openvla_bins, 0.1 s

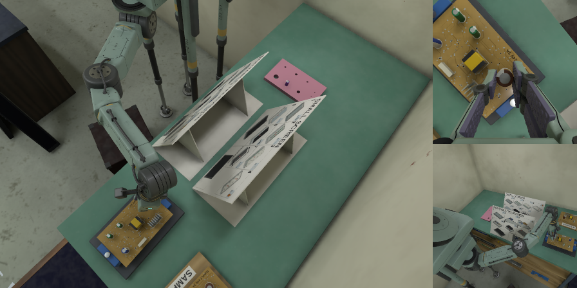R -224 178 824, -37 40 84, -13 -91 38, 23. Base. Camera 925, 3 -39 -92

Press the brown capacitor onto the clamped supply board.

128 128 128 128 128 128 1 128 128 128
